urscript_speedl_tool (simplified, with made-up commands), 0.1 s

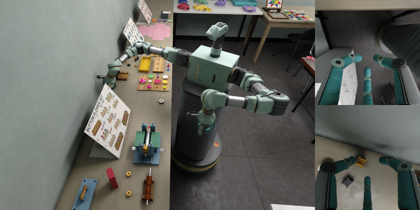R -415 976 1194, -40 91 12, 29 -1 96, 64, tips 0 -40 146, 34 20 146, -35 20 146. L 253 820 639, 0 100 0, -44 0 90, 32, tips 0 24 146, 21 -12 146, -21 -12 147. Base. Camera 1056, 0 70 71, 100 0 0

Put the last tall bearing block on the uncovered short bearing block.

right: speedl(in_tool([0.000, -0.002, 0.008, 0.00, 0.00, 0.00]), a=5)
right: rq_move(140)
right: set_thumb([0.000, 0.000, 0.000])
right: set_index([0.000, 0.000, 0.000])
right: set_middle([0.000, 0.000, 0.000])
left: speedl(in_tool([0.000, 0.000, 0.000, 0.00, 0.00, 0.00]), a=5)
left: rq_move(197)
left: set_thumb([0.000, 0.000, 0.000])
left: set_index([0.000, 0.000, 0.000])
left: set_middle([0.000, 0.000, 0.000])
set_base([0.000, 0.000, 0.00])
